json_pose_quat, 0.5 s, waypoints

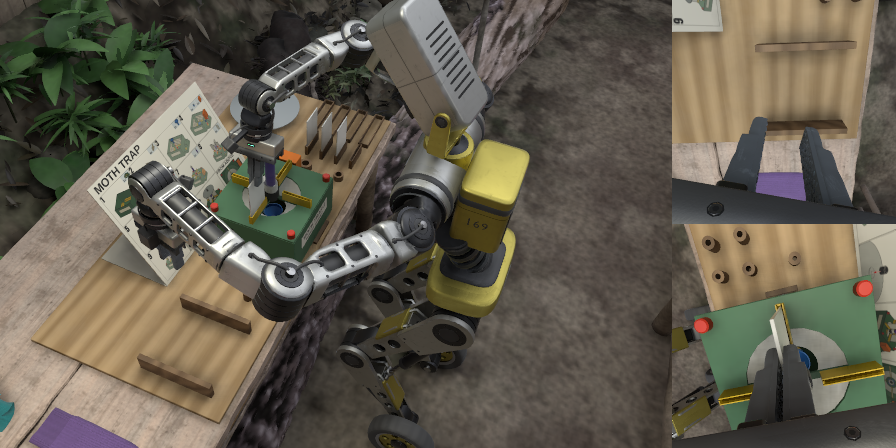R 428 131 245, 0 17 -98, 100 1 0, 2. L 456 420 283, 0 0 -100, -97 25 0, 29. Base. Camera -113 1003 1289, 24 -60 -76, -92 -40 3
{"right": {"position": [0.428, 0.131, 0.245], "rotation": [0.063, -0.702, -0.707, -0.061], "gripper": 0.002}, "left": {"position": [0.456, 0.420, 0.283], "rotation": [0.000, -0.612, 0.791, -0.002], "gripper": 0.029}, "base": [0.000, 0.000, 0.000]}

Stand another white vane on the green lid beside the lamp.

{"right": {"position": [0.428, 0.131, 0.248], "rotation": [0.060, -0.702, -0.707, -0.060], "gripper": 0.014}, "left": {"rotation": [-0.002, -0.611, 0.792, -0.001]}}
